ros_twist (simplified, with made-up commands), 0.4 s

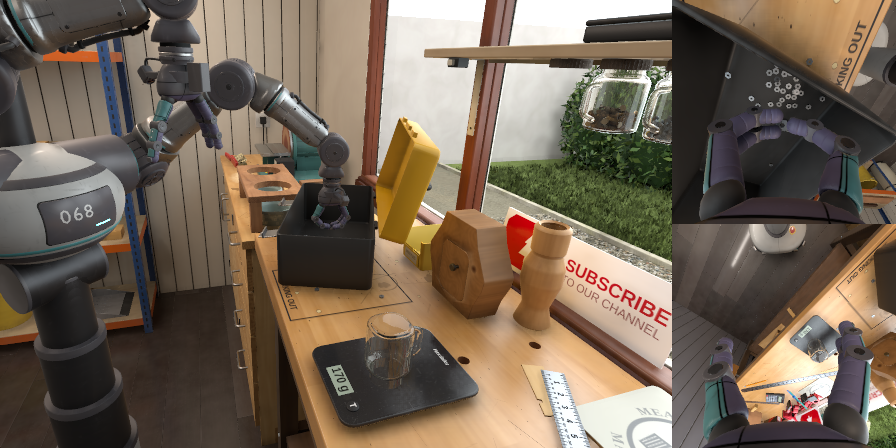R 325 22 357, 0 0 -100, 0 100 0, 83, tips 0 -50 96, 8 49 97, -8 49 97. L 345 377 127, 0 0 -100, -67 -74 0, 3, tips 0 8 84, 8 -6 85, -8 -7 85. Camera 722 -346 462, -42 83 -37, 89 46 3

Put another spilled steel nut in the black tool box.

right_twist: {linear: {x: 0.000, y: 0.000, z: 0.000}, angular: {x: 0.00, y: 0.00, z: 0.00}}
right_gripper: {position: 0.083}
right_thumb: {thumb_x: 0.000, thumb_y: 0.000, thumb_z: 0.000}
right_index: {index_x: 0.000, index_y: 0.000, index_z: 0.000}
right_middle: {middle_x: 0.000, middle_y: 0.000, middle_z: 0.000}
left_twist: {linear: {x: -0.015, y: 0.030, z: -0.059}, angular: {x: 0.00, y: 0.00, z: 0.00}}
left_gripper: {position: 0.000}
left_thumb: {thumb_x: 0.000, thumb_y: -0.002, thumb_z: -0.002}
left_index: {index_x: 0.000, index_y: 0.000, index_z: 0.000}
left_middle: {middle_x: 0.000, middle_y: 0.000, middle_z: 0.000}
